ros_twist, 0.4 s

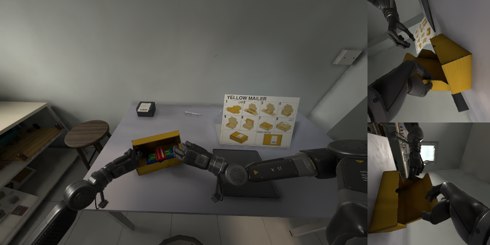R 429 -103 163, 87 24 -43, 3 85 53, 35, tips 15 22 125, 24 72 125, 6 71 125, -10 41 65, -22 39 59. L 501 102 121, 95 -19 -25, 17 98 -11, 0, tips 13 -43 122, 23 -53 125, 9 -55 125, -10 -43 56, -22 -41 51. Base. Head -15 36. Camera 119 -23 591, 73 -20 -65, -25 -97 2

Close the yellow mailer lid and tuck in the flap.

right_twist: {linear: {x: -0.007, y: 0.053, z: 0.050}, angular: {x: 0.53, y: 0.27, z: -0.35}}
right_gripper: {position: 0.035}
right_thumb: {thumb_x: 0.000, thumb_y: 0.000, thumb_z: 0.000}
right_index: {index_x: 0.000, index_y: 0.000, index_z: 0.000}
right_middle: {middle_x: 0.000, middle_y: 0.000, middle_z: 0.000}
right_ring: {ring_x: 0.000, ring_y: 0.000, ring_z: 0.000}
right_little: {little_x: 0.000, little_y: 0.000, little_z: 0.000}
left_twist: {linear: {x: -0.001, y: 0.000, z: 0.000}, angular: {x: 0.00, y: 0.00, z: 0.00}}
left_gripper: {position: 0.000}
left_thumb: {thumb_x: 0.000, thumb_y: 0.000, thumb_z: 0.000}
left_index: {index_x: 0.000, index_y: 0.000, index_z: 0.000}
left_middle: {middle_x: 0.001, middle_y: -0.005, middle_z: 0.004}
left_ring: {ring_x: 0.000, ring_y: 0.000, ring_z: 0.000}
left_little: {little_x: 0.000, little_y: 0.000, little_z: 0.000}
cmd_vel: {linear: {x: 0.000, y: 0.000}, angular: {z: 0.000}}
head: {pan: 0.00, tilt: 0.00}
